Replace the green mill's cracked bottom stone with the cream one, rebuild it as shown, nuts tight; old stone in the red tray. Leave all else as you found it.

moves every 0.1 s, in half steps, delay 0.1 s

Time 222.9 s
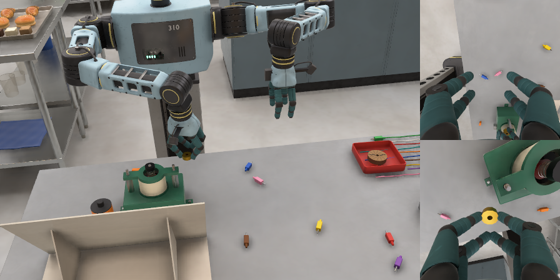C535 R472681499503599517401500517020t519482630i519518631m481506626r481495626e402623525 L540662519500600500508500400054t519535631i519465631m481465631r481534631e577618585

R462472483500366500500
R463476479501368502500
R465480474501368502500
R468486472500368500500
R470488471500366500500
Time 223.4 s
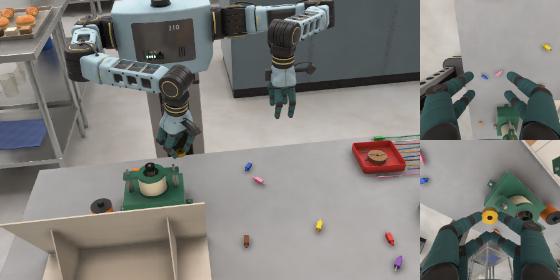C535 R464675494487598512433500426020t519482630i519518631m481506626r481495626e404621526 L540662519500600500508500400054t519535631i519465631m481465631r481534631e577618585

R473492468498366501500
R477494467498368501500
R481500469500376500500
R485504473500388500500
R490506482500422500500
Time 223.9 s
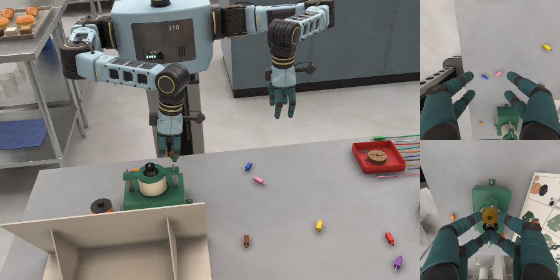C535 R459674487483599496524500403020t519482630i519518631m481506626r481495626e401619526 L540662519500600500508500400054t519535631i519465631m481465631r481534631e577618585

R495506491500456500500
hold
hold
R497500503
hold
hold
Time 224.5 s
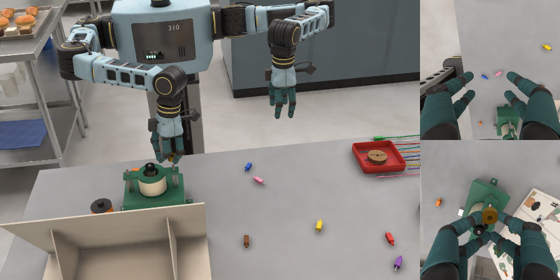C535 R459676485485598492550500413020t519482630i519518631m481506626r481495626e399619525 L541662519500600500508500400054t519535631i519465631m481465631r481534631e577618586

R496510501
R497520500499500498500
R497528500
R497528500
R496526501t499515495i501475488
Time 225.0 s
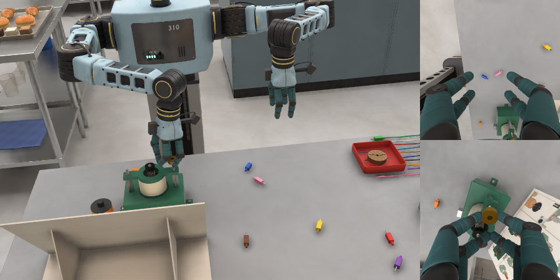C535 R459679484485599491549500413020t519482630i519518631m481506626r481495626e399621525 L540662519500600500508500400054t519535631i519465631m481465631r481534631e577618585

R497522503500504500500
R495514507500530500500
R495506510500562500500
R492502515500598500500
R494502518500624500500
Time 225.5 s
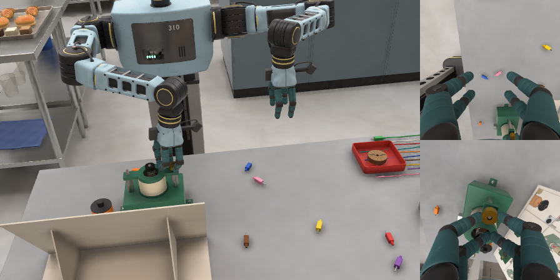C535 R458683485484599494535500406020t518482630i519518631m481506626r481495626e400623525 L541662519500600500508500400054t519535631i519465631m481465631r481534631e577618586

R497502521500640500500
R503502521500646500500e510502502
R506502519500648500500e507504499
R509500516500648500500
R512500514500648500500
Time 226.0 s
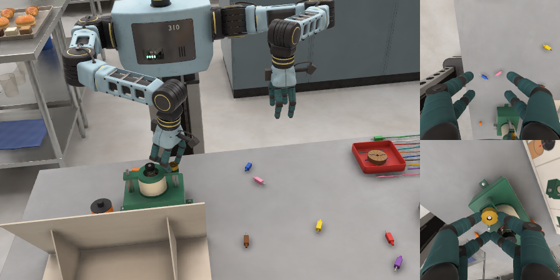C535 R459683489487599510440500420020t518481630i519518631m481506626r481495626e402624525 L540662519500600500508500400054t519535631i519465631m481465631r481534631e577618585

R513502510500646500500
R515502505502646499500
R516500500502648499500
R515500496502648499500
R513500491502648499500
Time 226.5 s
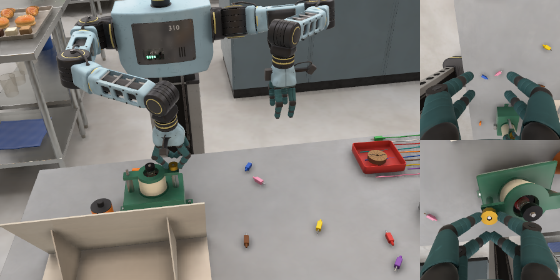C535 R463683491503599516402500518020t518481631i519517630m481506626r481495626e397625525 L540662519500600500508500400054t519535631i519465631m481465631r481534631e577618585

R511500488502648499500
R508502485500648500500
R504502483500648500500
R500500482500648500500
R494500481500648497500e490478501
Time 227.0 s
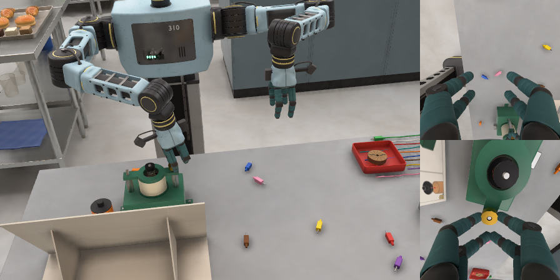C535 R467683488516599505473500596020t518481631i519518631m481506626r481495626e392624525 L541662519500600500508500400054t519535631i519465631m481465631r481534631e577618585

R490500482499646498500t501516494i499476489e498474501
R486500483499646498500e503472503
R483502486500646500500
R480502488500648500500
R478500493500644500500i499475489
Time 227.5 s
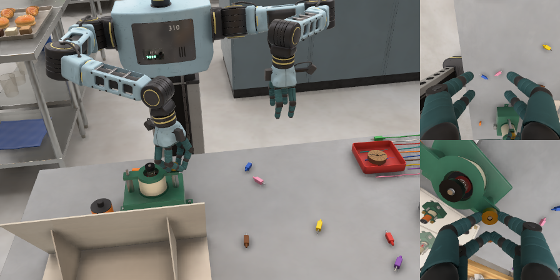C535 R465683483512599487574500568020t518482630i519518631m481506626r481495626e391619525 L541662519500600500508500400054t519535631i519465631m481465631r481534631e577618585

R479500497499628498500i499475489
R482500500497604500500i499475489
R487500503498566501500i499475489
R491500502500532500500i499475489
R494502502500510500500i499474489
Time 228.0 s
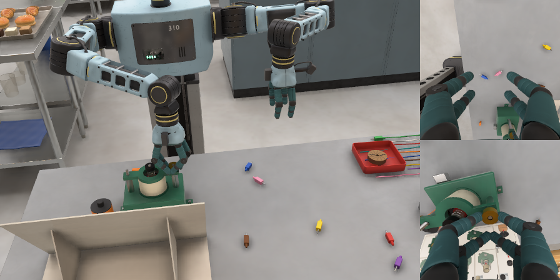C535 R462683482498598483599500486020t519482630i519518631m481506626r481495626e395616526 L540662519500600500508500400054t519535631i519465631m481465631r481534631e577618585

Ri498475489
Ri498474489
R497498503500500500500i498474488
Ri498474488
Ri498474488
Ri498474488
Ri498474488
Ri498474488
Ri498474488
Rr500509495
Rt500514495i500475489m500491495
R497500503500496500500t500507498i500488496m500497498r500503498
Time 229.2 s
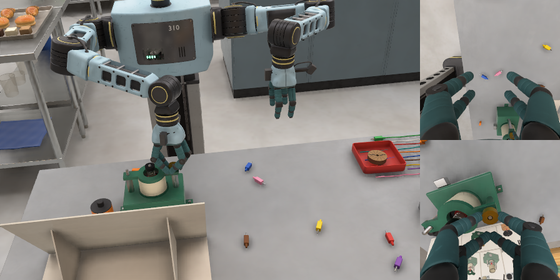C535 R462683482497599483598500481020t519482630i519519631m481506626r481495626e395616526 L540662519500600500508500400054t519535631i519465631m481465631r481534631e577618585

R498502501500490500500t500499500i500501500m500502500r500498500
R501494502500462500500t500498500i500502500m500504500r500496500
R507484502500426500500t500496500i500504500m500506500r500494500
R514480504500390500500t500494500i500505500m500511502r500488502
R514484507500370500500t500496500m500512503r500487503
